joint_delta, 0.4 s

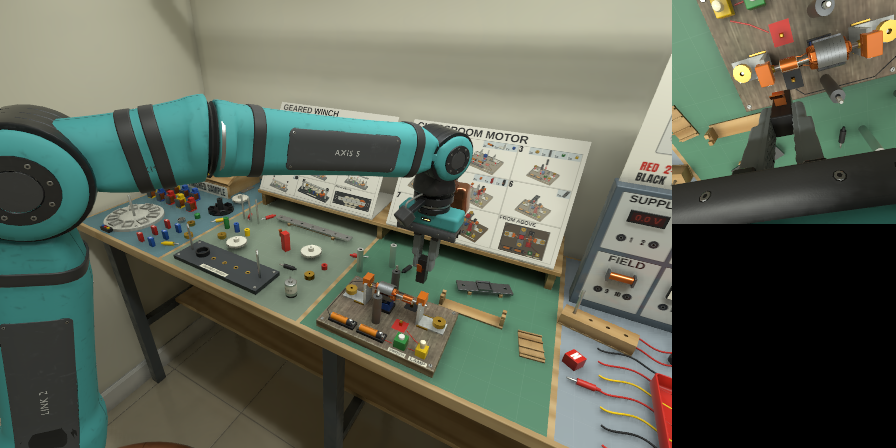R joints 50 8 92 0 80 -31, 492 -521 145, 0 -1 -100, 33 94 -1, 17. Camera -124 -495 558, 85 21 -49, 25 -97 1

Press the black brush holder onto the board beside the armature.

R490506557505439481483
